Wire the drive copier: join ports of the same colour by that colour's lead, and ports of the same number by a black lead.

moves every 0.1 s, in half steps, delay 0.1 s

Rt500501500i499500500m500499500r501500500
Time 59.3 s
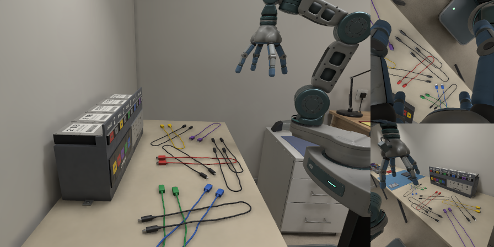C519 R577521482500600500509500400160t500407658i593500658m500593658r407500658e639483458

Rt500514501i495500500m500495500r505500500
Rt500529505i474500507m500481505r526500507
Rt500531503i472500506m500480505r527500506
Rt500529499i472500505m500479504r526500505
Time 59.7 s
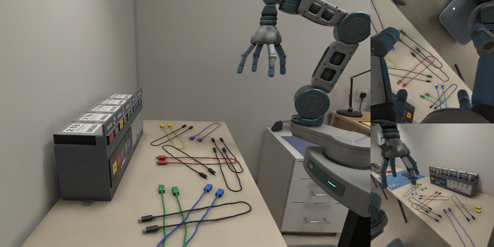C519 R577521482500600500509500400129t500432662i575500663m500580661r425500663e639483458

Rt500521496i471500502m500485501r517500501
Ri471500499m500489500r512500499
Ri472500497m500490499r510500498
Ri472500495m500490499r509500498
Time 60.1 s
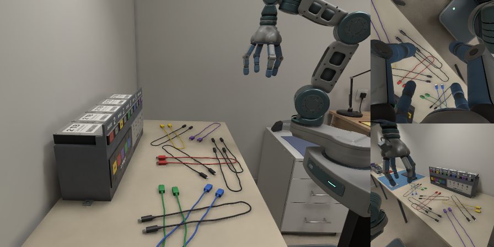C519 R577521482500600500509500400092t500452658i542500663m500564662r443500663e639483458

Ri473500492m500491498r509500497
Ri474500491m500491498r509500497
Ri475500488m500492497r509500497
Ri476500486m500492497r508500497
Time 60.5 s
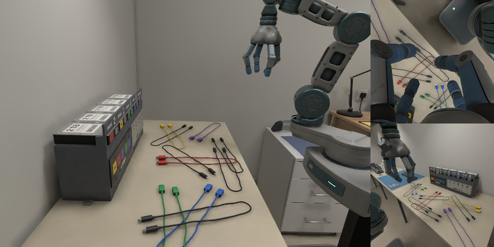C519 R577521482500600500509500400081t500453658i511500654m500553660r454500660e639483458

Ri478500485r505500498
R500494500i479500483
R500480500i481500481e500482500
R500464500i486500483e500464500
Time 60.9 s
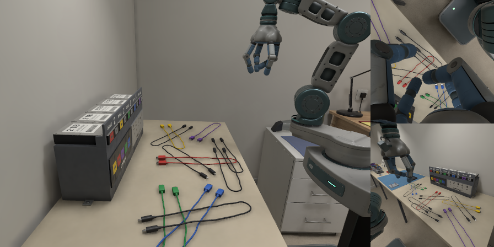C519 R577519482500600500509500400076t500453658i486500635m500547658r459500658e639482458

R500454500i491500486e500454500
R500454500i495500489e500456500
R500462500i497500490e502458500
R500480500i498500491e502472498
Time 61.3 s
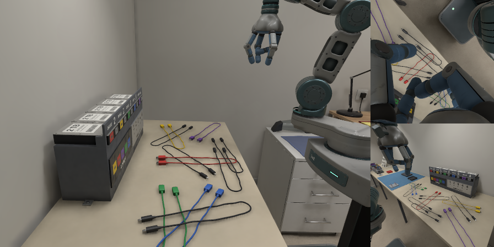C519 R577509482500600500509500400076t500453658i477500620m500547658r459500658e639473458

R500494500i499500491
Ri499500491
Ri500500491
Ri500500491
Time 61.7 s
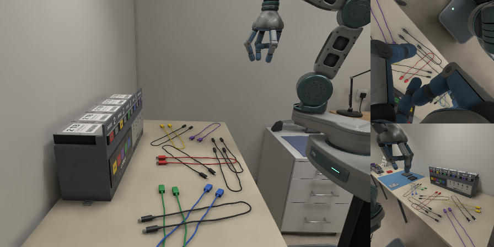C519 R577509482500600500509500400076t500453658i475500609m500547658r459500658e639471458

Ri501500491
Ri501500492r511500503
Rr519500497
Rr525500491
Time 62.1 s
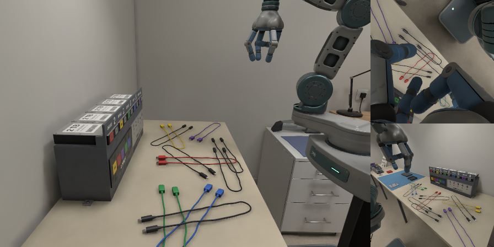C519 R577509482500600500509500400076t500453658i476500600m500547658r467500659e639471458

Rr525500490
Rr524500488
Rr522500486
Rr521500484
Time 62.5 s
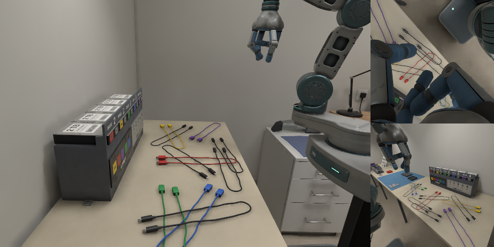C519 R577509482500600500509500400076t500453658i476500599m500547658r496500646e639471458

Rr519500483
Rr517500481
Rr513500485
hold
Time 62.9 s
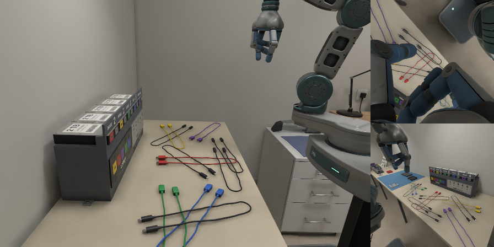C519 R577509482500600500509500400076t500453658i477500597m500547658r514500628e639471458

hold
B502500500
B511500500
B526500500
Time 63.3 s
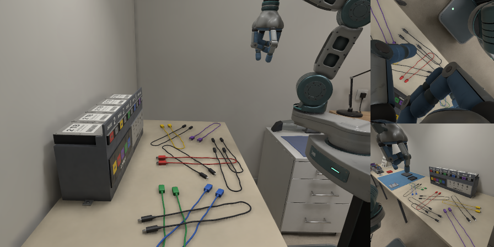C519 R576508482500600500509500400076t500453658i477500596m500547658r516500626e637471458

B540500500
B547500500
B547500500
B540500500
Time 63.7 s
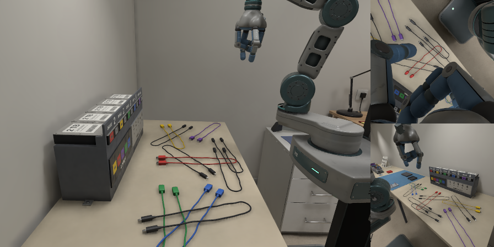C519 R556509481500600500509500400076t500453658i477500596m500547658r516500626e618471456

B527500500
B511500500
hold
hold
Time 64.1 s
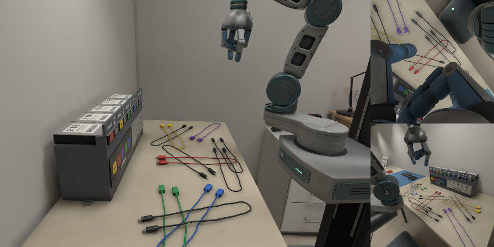C519 R549509480500600500509500400076t500453658i477500596m500547658r516500626e611471455

hold
hold
hold
hold
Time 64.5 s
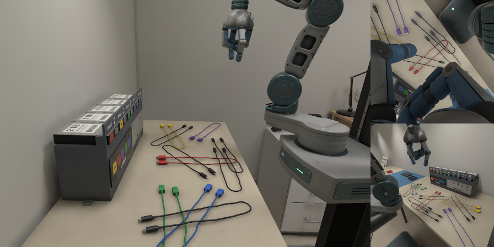C519 R549509480500600500509500400076t500453658i477500596m500547658r516500626e611471455

hold
Rt500514500m500486500
Rt500521503m500489503
Rt500521502m500489503
Rt500523499m500489502
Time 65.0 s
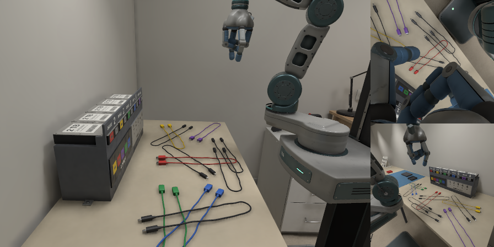C519 R549509480500600500509500400051t500468660i477500596m500538659r516500626e611471455

Rm500486500
Rt500510498m500484499
Rm500483497
hold
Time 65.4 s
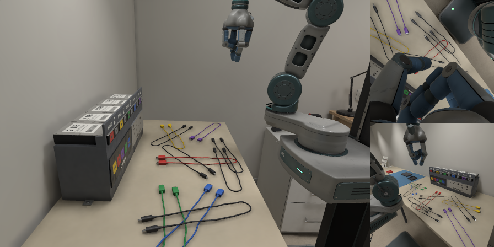C519 R549509480500600500509500400018t500486658i477500596m500523660r516500626e611471455

Rm500493498
hold
hold
hold
R496502500500502500500
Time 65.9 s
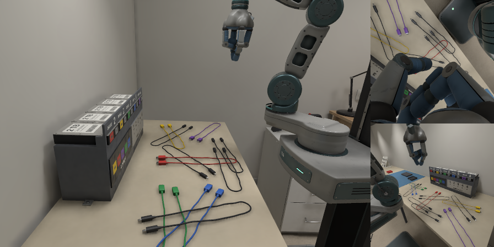C519 R549509480500600500509500400009t500486658i477500596m500514658r516500626e611471455

R490504497500506500500
R482506494500510500500
R474510494502514502500e483500486
R469514491502516502500e478500480
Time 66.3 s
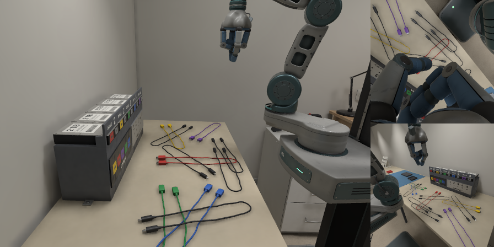C519 R546510479500600500502500400009t500486658i477500596m500514658r516500626e609471454

R463516485502520502500e474500480
R457518482502524502500e472498479
R454520480502528504500e468498475
R450524476500532504500e467498469
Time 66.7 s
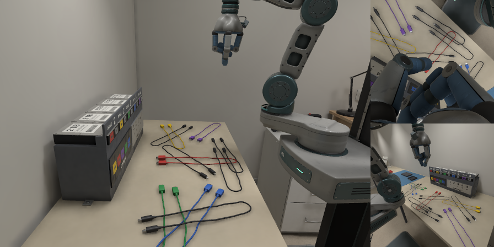C519 R537514476498600502485501401009t500486658i477500596m500514658r516500626e602471450

R446528469499536506500e465500465
R445530465499538506500e465500459
R445532459499540506500e464498455
R446534451499544506500e466498449
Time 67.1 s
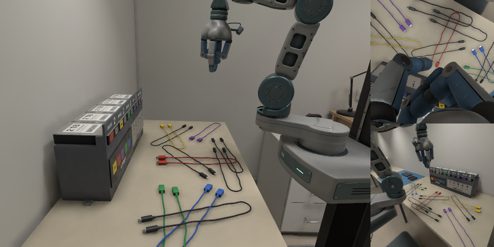C519 R525520469495600502458499409009t500486658i477500596m500514658r516500626e594470442

R449536445499546508500e469498443
R453538442497548508500e471498437
R457540436495550508500e475498436
R462540430493552509500e482498434
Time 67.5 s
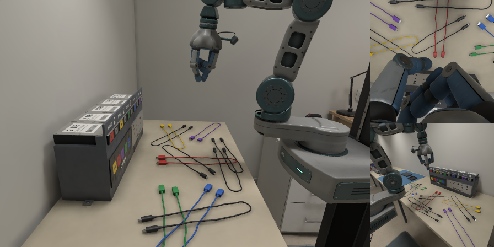C519 R515529456491600502429495430009t500486658i477500596m500514658r516500626e588470429

R470542425493554509500e490498431
R477542424491554509500e496498429
R483542422489556511500e502498428
R489540421487556513500e510498429
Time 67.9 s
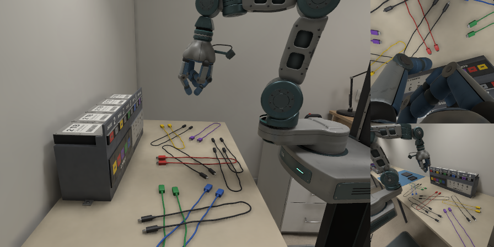C519 R509538440485599501408486464009t500486658i477500596m500514658r516500626e586469414

R493538421487556513500e518498431
R496534425485556515500e524500436
R498530428482556519500e531500438
R502526432480554520500e537498443
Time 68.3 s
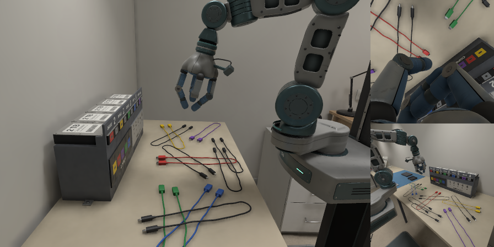C519 R507546424474596498404474506009t500486658i477500596m500514658r516500626e591469400

R506522434478552520500e541498449
R509520441476552520500e546500456
R515516445474550520500e548500460
R520514450472548518500e549500466
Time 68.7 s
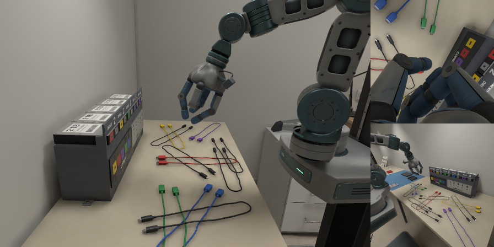C519 R509550411459591495418465546009t500486658i477500596m500514658r516500626e600469391

R524512456470546517500e549502472
R523508464471542516500e550500478
R525506468469540513500e548498484
R529504472469538513500e545498490
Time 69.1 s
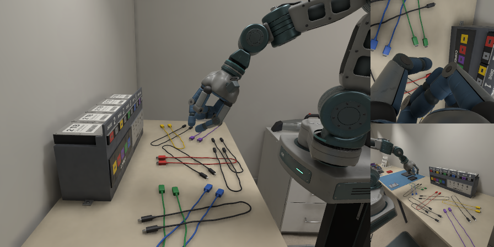C519 R513552402446584491442471576009t500486658i477500596m500514658r516500626e610469386

R526502478471534512500e545498494
R525502484473530510500e540500497
R523500488475528510500e536500499
R521500492477526508500e532500501
